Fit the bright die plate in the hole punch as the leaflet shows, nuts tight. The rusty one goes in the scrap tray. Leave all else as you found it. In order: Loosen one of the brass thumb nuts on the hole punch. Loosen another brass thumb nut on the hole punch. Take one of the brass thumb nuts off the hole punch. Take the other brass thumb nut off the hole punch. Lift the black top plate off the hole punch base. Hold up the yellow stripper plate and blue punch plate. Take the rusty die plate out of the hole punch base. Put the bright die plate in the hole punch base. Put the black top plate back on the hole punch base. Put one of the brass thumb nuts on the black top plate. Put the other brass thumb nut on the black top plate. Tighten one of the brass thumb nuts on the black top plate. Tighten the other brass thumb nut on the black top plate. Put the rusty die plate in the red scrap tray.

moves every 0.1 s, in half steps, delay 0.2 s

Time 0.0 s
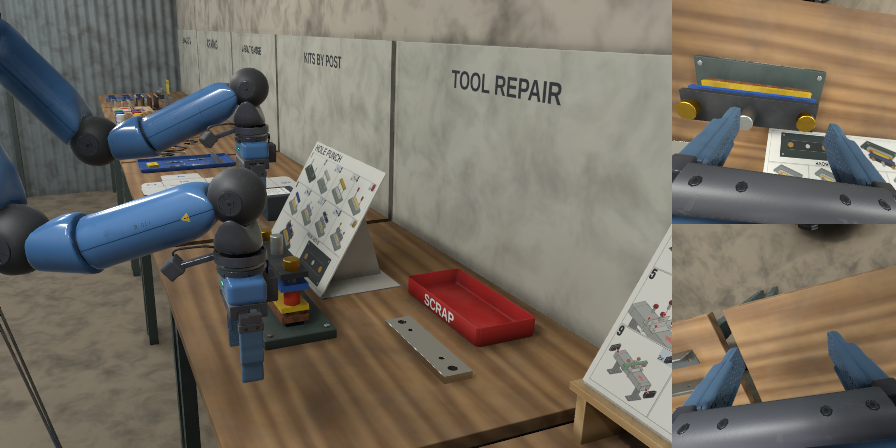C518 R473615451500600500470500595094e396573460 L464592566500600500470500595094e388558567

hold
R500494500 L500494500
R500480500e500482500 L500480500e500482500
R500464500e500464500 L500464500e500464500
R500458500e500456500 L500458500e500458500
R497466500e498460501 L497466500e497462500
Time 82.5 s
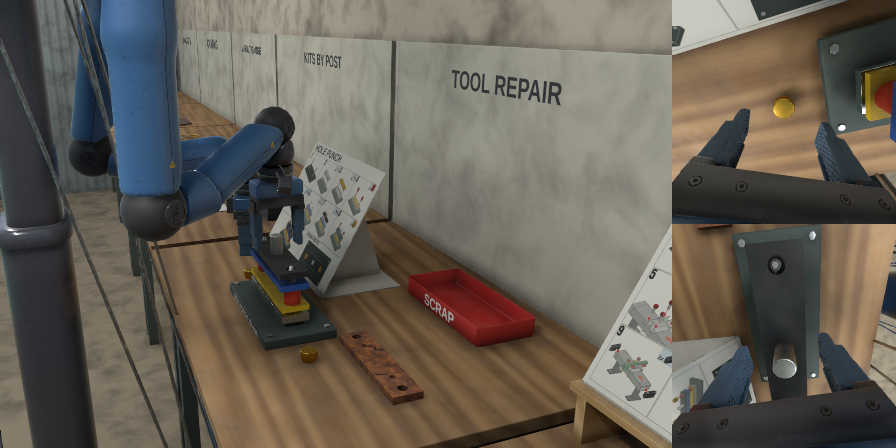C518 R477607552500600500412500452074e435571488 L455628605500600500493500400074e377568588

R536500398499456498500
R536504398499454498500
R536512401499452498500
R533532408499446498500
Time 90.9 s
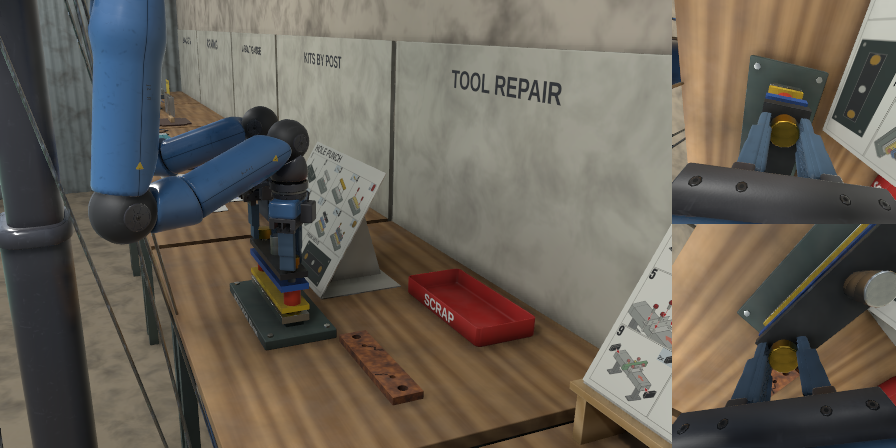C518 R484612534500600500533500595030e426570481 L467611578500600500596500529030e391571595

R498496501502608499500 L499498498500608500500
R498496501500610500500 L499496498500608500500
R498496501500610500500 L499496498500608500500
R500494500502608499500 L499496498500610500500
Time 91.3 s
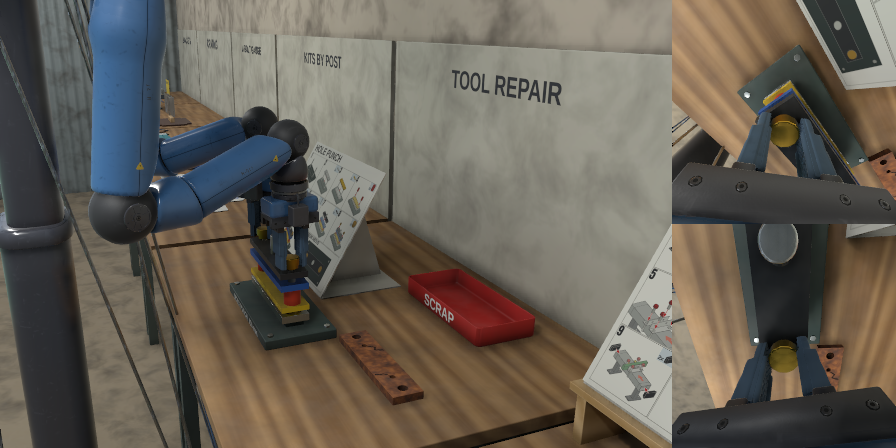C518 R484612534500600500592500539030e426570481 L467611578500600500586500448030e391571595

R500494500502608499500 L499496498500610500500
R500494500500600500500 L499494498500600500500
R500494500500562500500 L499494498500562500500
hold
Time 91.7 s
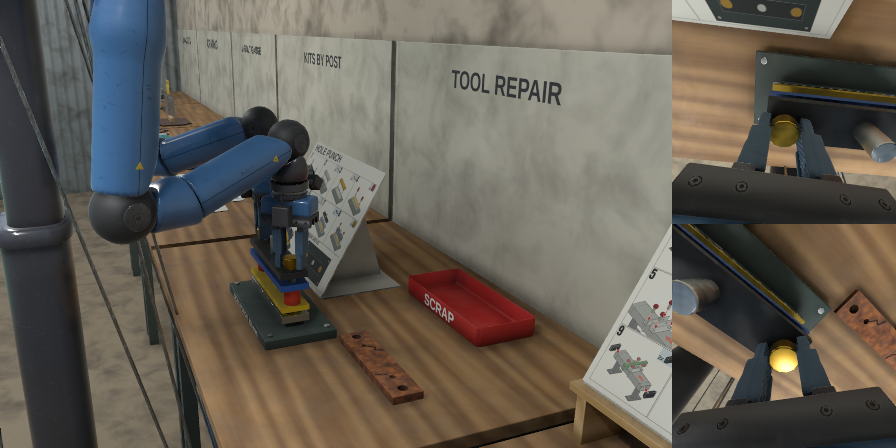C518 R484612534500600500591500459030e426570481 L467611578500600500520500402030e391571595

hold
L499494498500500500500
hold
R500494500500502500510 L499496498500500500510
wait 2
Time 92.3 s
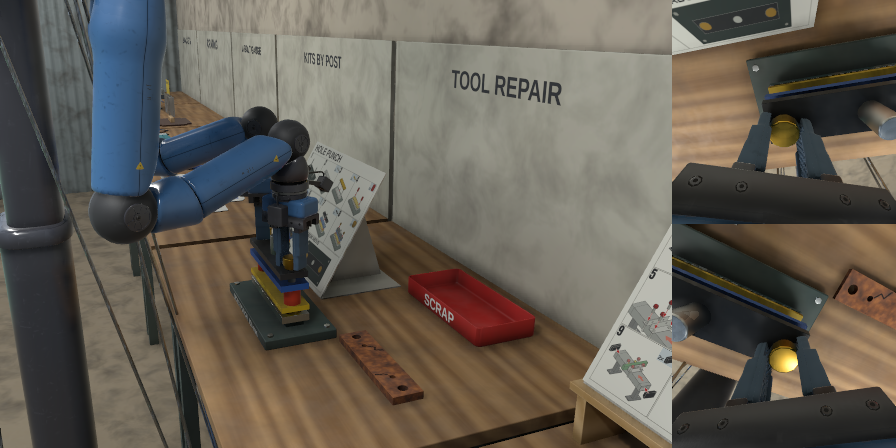C518 R484612534500600500583500444030e426570482 L467611578500600500502500400030e391571595

hold
hold
hold
hold
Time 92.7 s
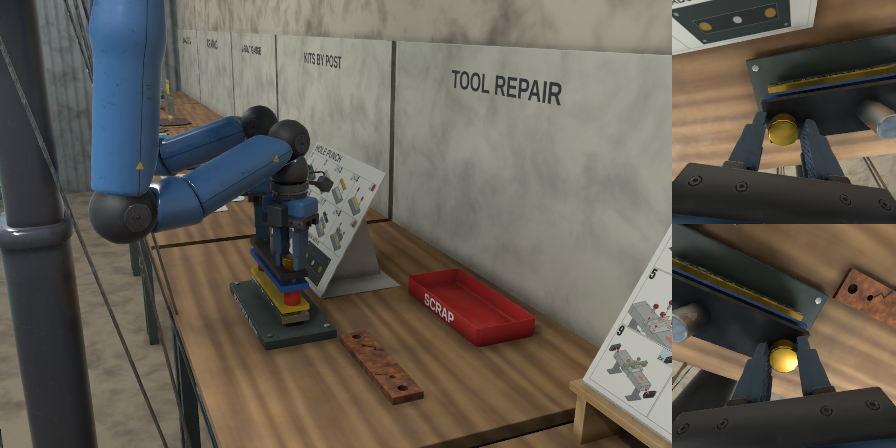C518 R484612534500600500582500443030e426570482 L467611578500600500501500400040e391571595

hold
R500502500500492500500 L500500500500492500500
R500502500500452500500 L500500500500454500500
R499500498500412500500 L500500500500412500500
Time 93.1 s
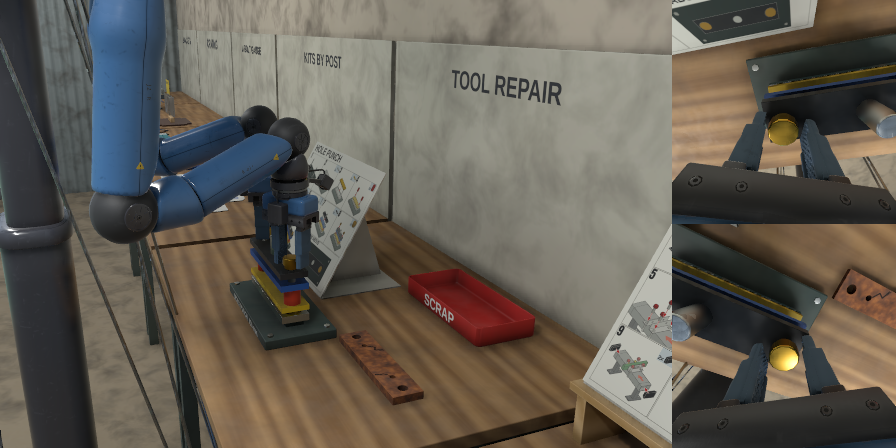C518 R484611534500600500582500443040e426570482 L467611578500600500502500400040e391571595

R499500498500396500500 L500500500500394500500
R500500500500392500500 L500500500500392500500
R500500500500392500500 L500500500500392500500
R499500498500392500500 L500500500500392500500
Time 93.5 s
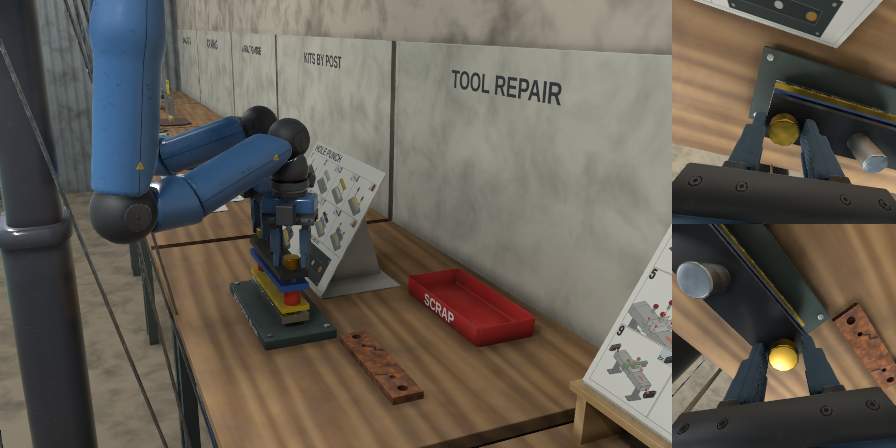C518 R484611534500600500600500495040e426570482 L467611578500600500554500416040e391571595

R499500498500390500500 L500500500500392500500
R500500500500390500500 L500500500500392500500
R500500500500392500500 L500500500500392500500
R500500500500392500500 L500500500500390500500
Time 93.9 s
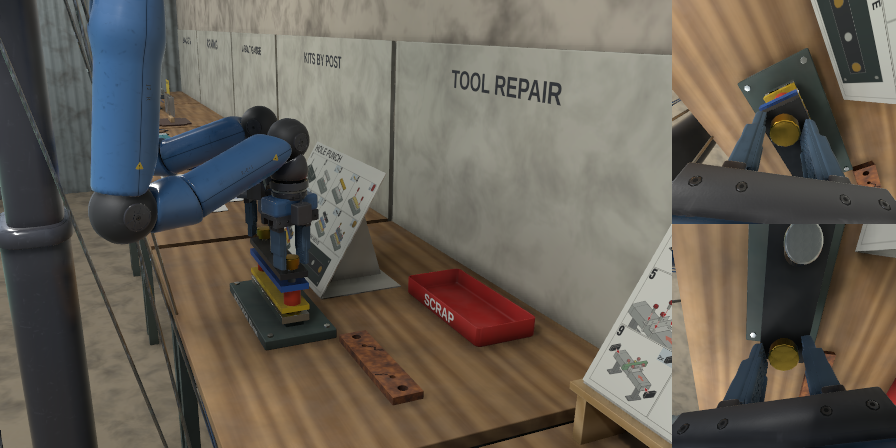C518 R484611534500600500570500571040e426570482 L467611578500600500599500484040e391571595

R500500500500392500500 L500500500500390500500
R500500500500392500500 L500500500500392500500
R500500500500392500500 L500500500500392500500
R500500500500392500500 L500500500499392498500
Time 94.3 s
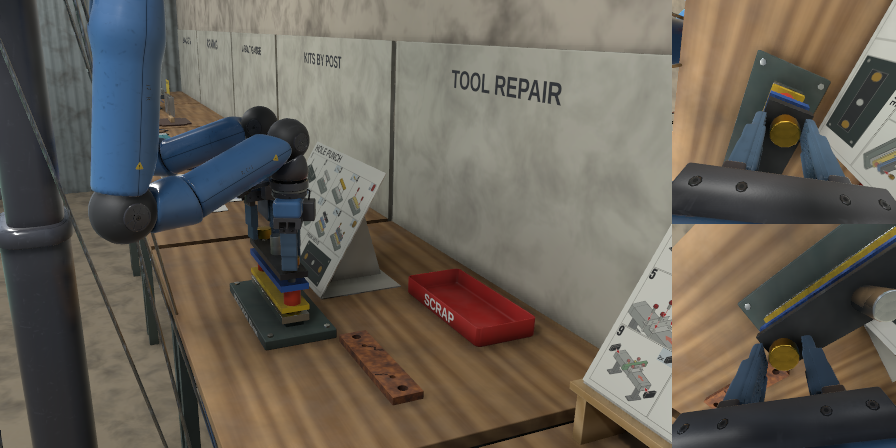C518 R484611534500600500495500600040e426570482 L467611578500600500578500562040e391571595

R499500498500392500500 L500500500499392498500
R499500498499392498500 L500500500500392500500
R500500500499392498500 L500498500500392500500
R500500500500390500500 L500500500500390500500
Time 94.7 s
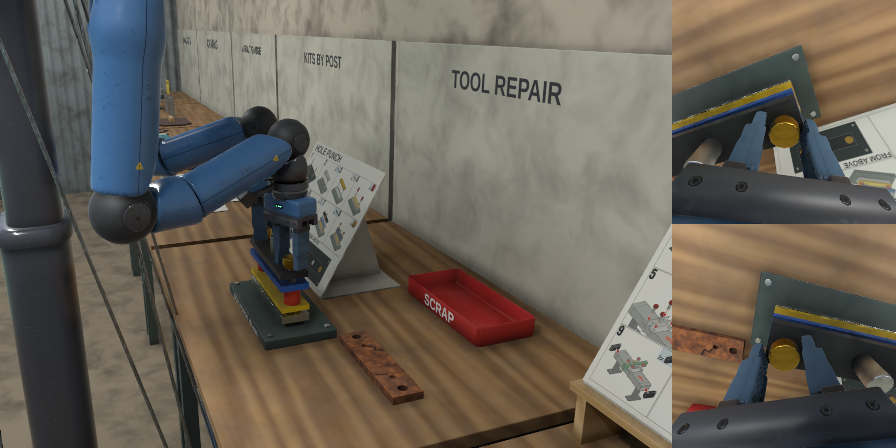C518 R484611534500600500423500564040e426570482 L467611578500600500507500600040e391571595

R500502500500390500500 L500500500500392500500
R500502500500392500500 L500500500500392500500
R500500500500392500500 L500500500499392498500
R500498500500392500500 L500500500499392498500
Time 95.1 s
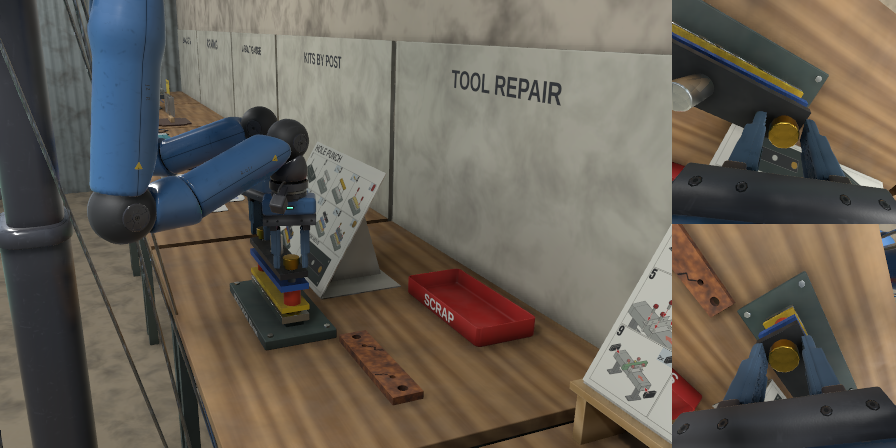C518 R484611534500600500401500485040e426569481 L467611578500600501431500572040e391571595

R500500500500392500500 L500500500500392500500
R500500500500392500500 L500500500500390500500
R500500500500392500500 L500500500500392500500
R500500500499398498460 L500500500500400500460
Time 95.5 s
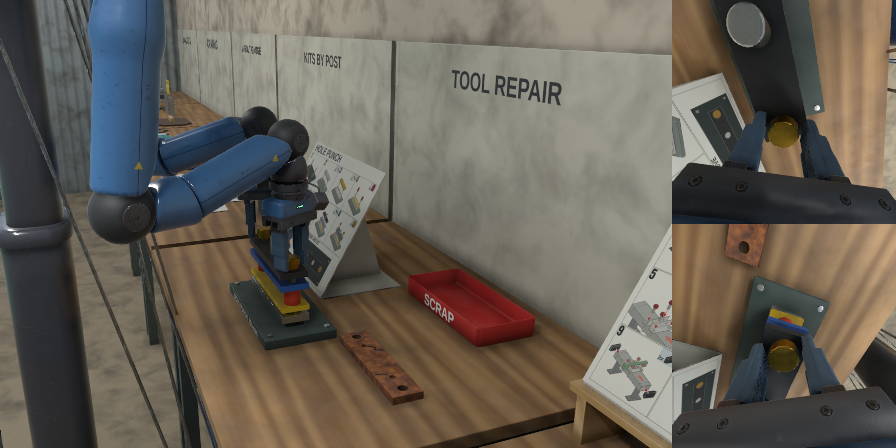C518 R484611534500600500444500417040e426570481 L467611578500600500400500497040e391571595

R500500500499438498500 L500500500500438500500
R499500498500480500500 L500500500500478500500
hold
hold
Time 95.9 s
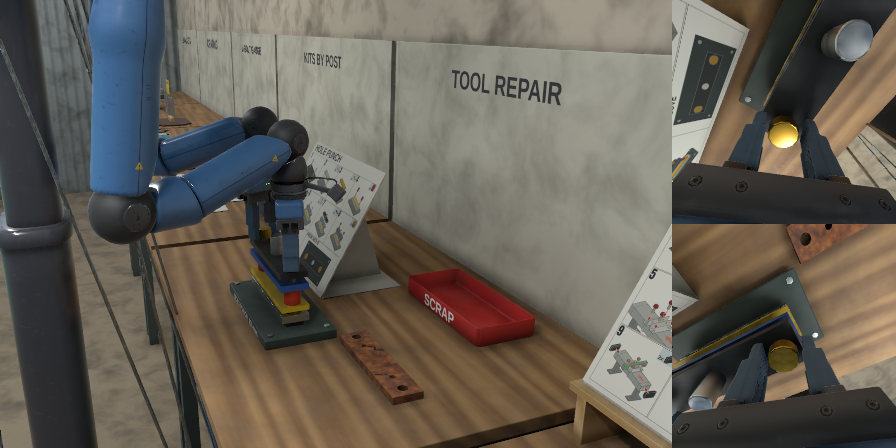C518 R484612534500600500509500400040e426570481 L467611578500600500424500435036e391571595

R499500498500500500500
R499500498500508500500 L500500500500508500500
R499500498500546500500 L500500500500548500500
R499500498500588500500 L500500500500588500500
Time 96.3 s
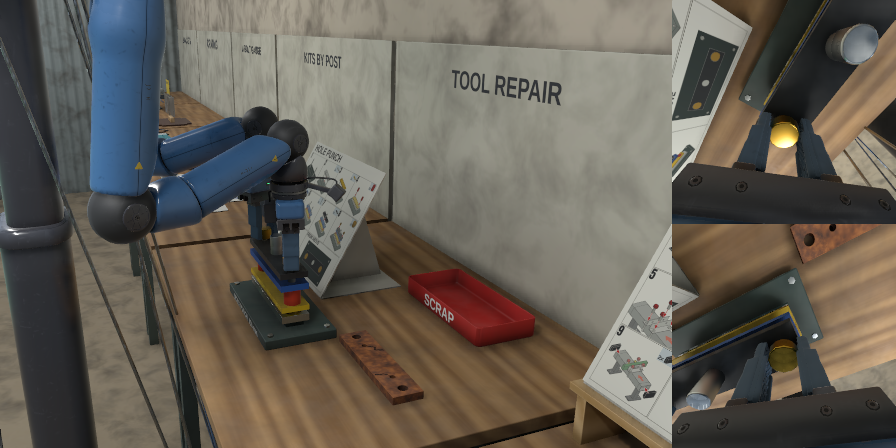C518 R484612534500600500511500401030e426569481 L467611578500600501426500433030e391571595

R499500498500606500500 L500500500500604500500
R499500498500610500500 L500500500500608500500
R499500498500610500500 L500500500500608500500
R499500498500610500500 L500500500500608500500
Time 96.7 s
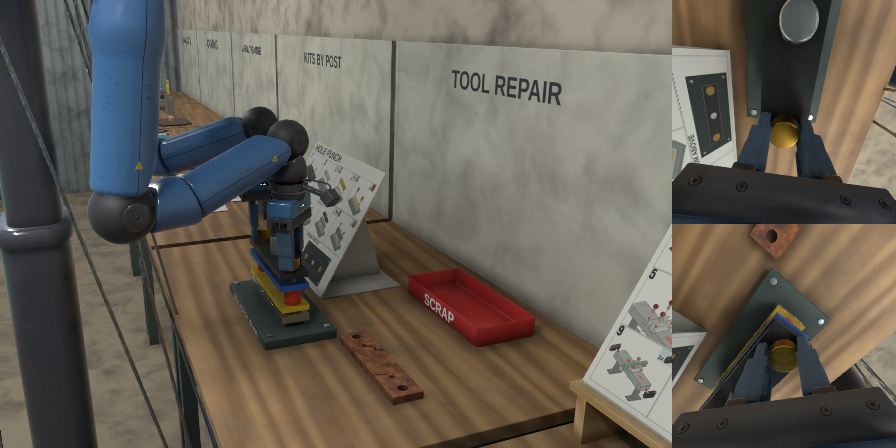C518 R484612534500600500457500410030e426569481 L467611578500600500402500483030e391571595

R499500498500610500500 L500500500500608500500
R499500498500610500500 L500500500500610500500
R499500498500612500500 L500500500500610500500
R499500498500612500500 L500500500501608502500
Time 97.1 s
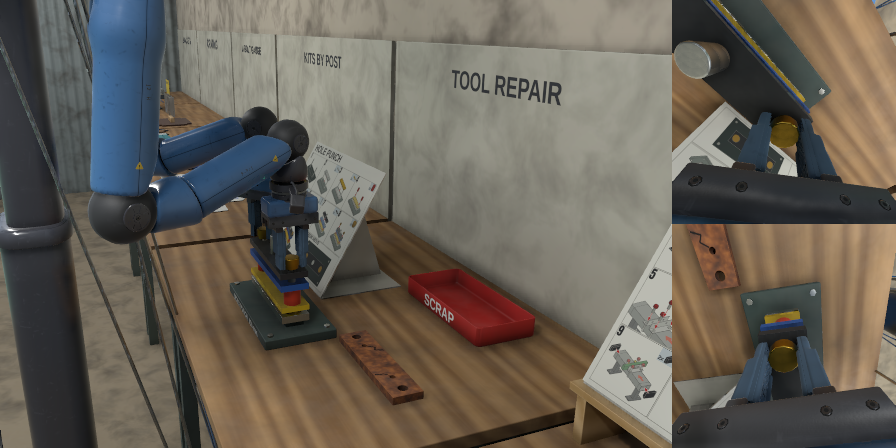C518 R484612534500600500404500470030e426570481 L467611578500600500421500561030e391571595

R499500498500610500500 L500500500501608502500
R499500498500610500500 L500500500500608500500
R499500498500610500500 L500500500502608499500
R499500498500610500500 L502500499502608499500
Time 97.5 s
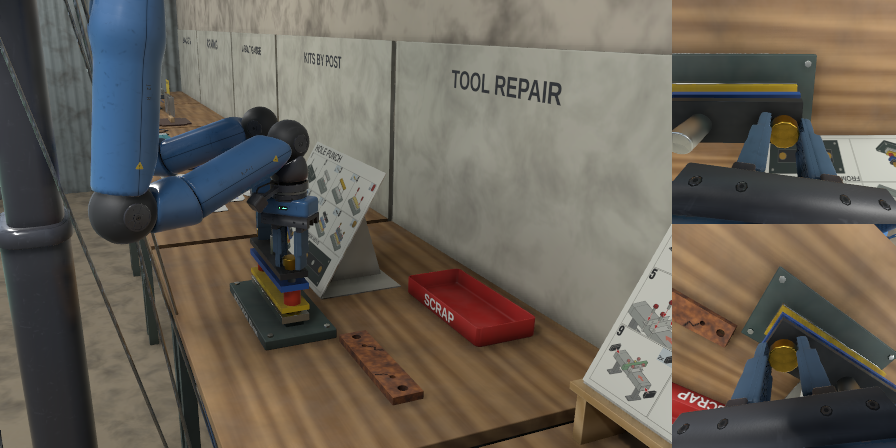C518 R484612534500600500414500551030e426570481 L467611578500600500492500600030e391571595

R499500498500610500500 L502500499502610499500
R499500498500610500500 L502500499502610499500
R499500498500610500500 L502500499502608499500
R499500498500608500500 L502500499502608499500
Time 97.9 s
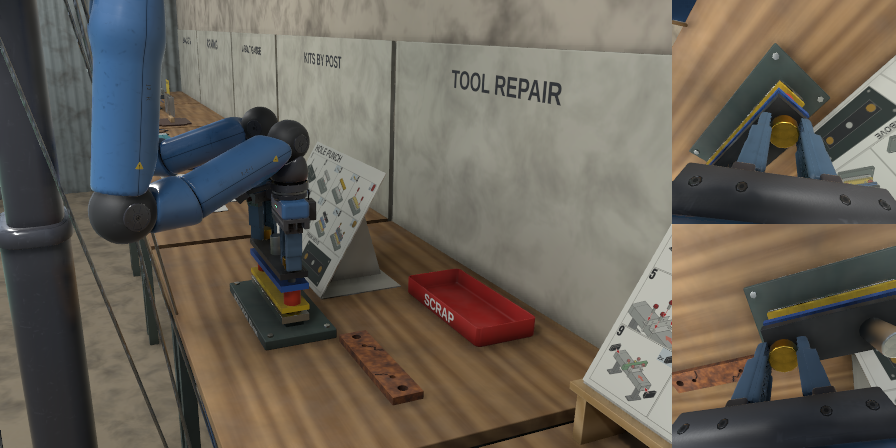C518 R484612534500600500481500598030e426570482 L467611578500600500569500573030e391571595

R499500498500608500500 L500500500502610499500
R499500498500610500500 L500500500502610499500
R499500498500610500500 L500500500502608499500
R499500498500608500500 L500500500500608500500
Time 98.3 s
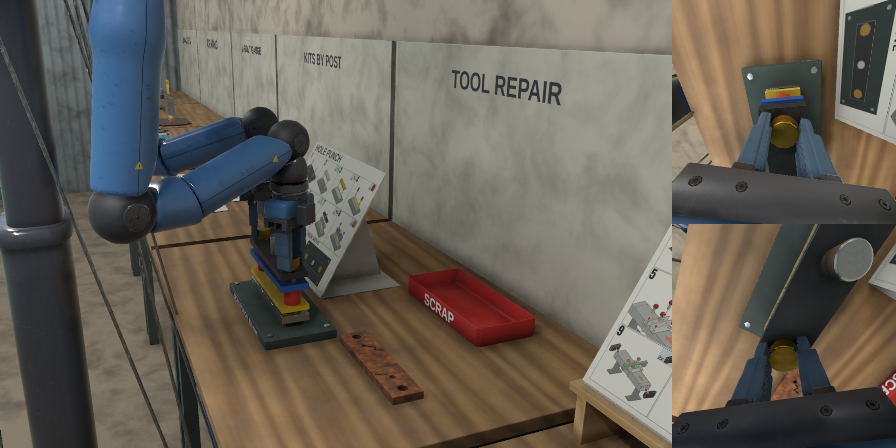C518 R484612534500600500560500580030e426570481 L467611578500600500600500497030e391571595

R499500498500608500500 L500500500500608500500
R499500498500608500500 L499500498500608500500
R499500498500608500500 L499500498500608500500
R499500498500600500500 L500500500500602500500
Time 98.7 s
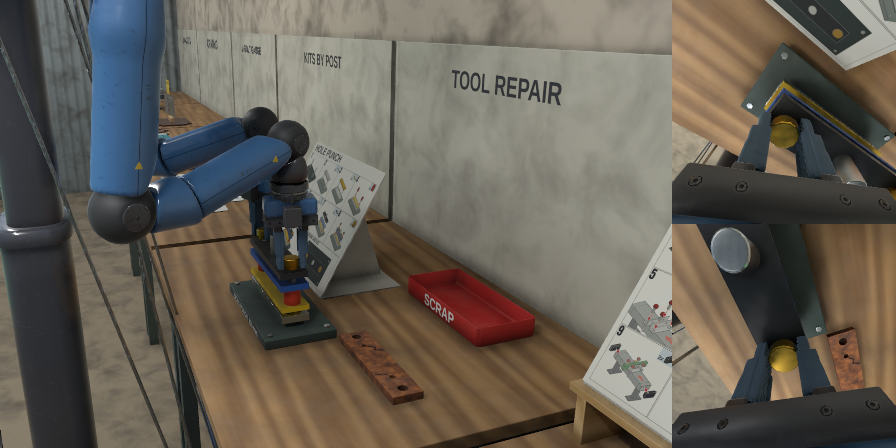C518 R484612534500600500600500509030e426569481 L467611578500600500566500424030e391571595

R499500498500562500500 L500500500500564500500
R499500498500522500500
hold
hold
